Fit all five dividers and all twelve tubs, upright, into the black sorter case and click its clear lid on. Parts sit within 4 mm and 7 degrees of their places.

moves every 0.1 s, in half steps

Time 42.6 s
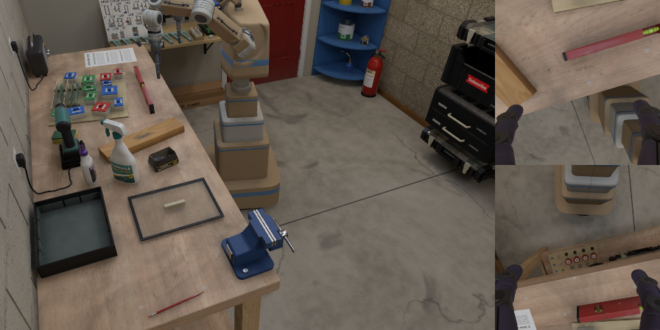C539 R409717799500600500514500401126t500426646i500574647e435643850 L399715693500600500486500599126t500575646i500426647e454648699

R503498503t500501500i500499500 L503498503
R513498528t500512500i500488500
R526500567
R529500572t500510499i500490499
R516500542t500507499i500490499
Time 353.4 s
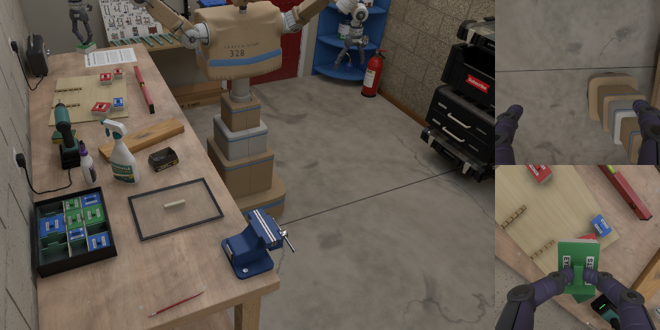C539 R320684692500600500591500458006t500489645i500511646e384636706 L621705691500600500409500459126t500575646i500426647e600638742

B545493500
B546492500
B548492501
B550492501
B550492500
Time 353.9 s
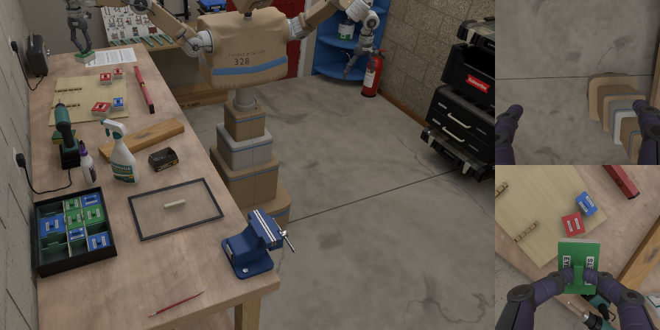C539 R326684668500600500591500459006t500489645i500511646e391636682 L627705668500600500409500459126t500575646i500426647e606638719

B551491500
B553491500
B554491500
B555491500
B556490501
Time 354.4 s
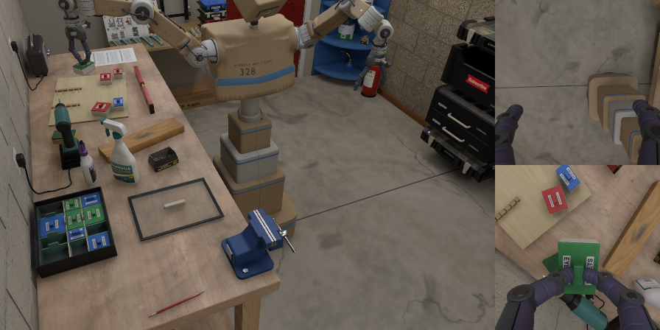C539 R333684642500600500591500459006t500489645i500511646e398636656 L634705641500600500409500459126t500575646i500426647e613638692

B557490501
B557491500
B557491500
B557490501
B557490501
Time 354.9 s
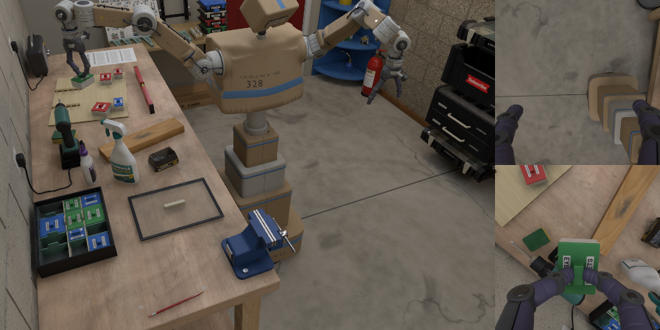C539 R341684613500600500591500459006t500489645i500511646e405635627 L642705613500600500409500459126t500575646i500426647e621638664

B556491500
B556491500
B555491500
B554491500
B554491500
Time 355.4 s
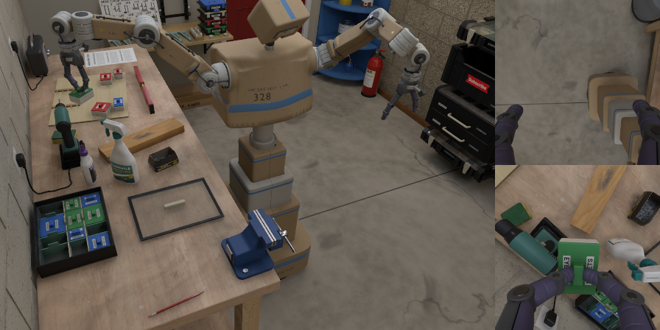C539 R348684585500600500591500459006t500489645i500511646e413636599 L649705585500600500409500459126t500575646i500426647e628638636

B552491501
B550491501
B549492500
B548492500
B547492500
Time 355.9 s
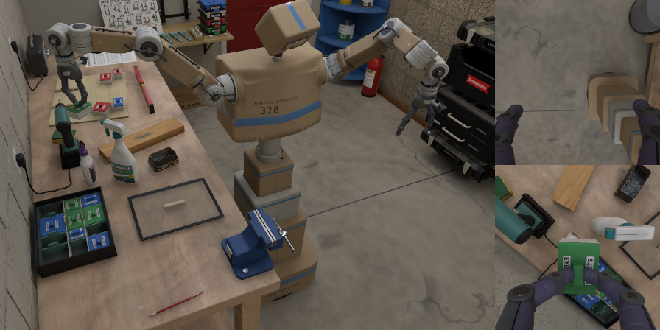C539 R355684560500600500591500459006t500489645i500511646e419636574 L656704560500600500409500459126t500575646i500426647e635638611

B545492500
B542493500
B540493501
B537494501
B535494500
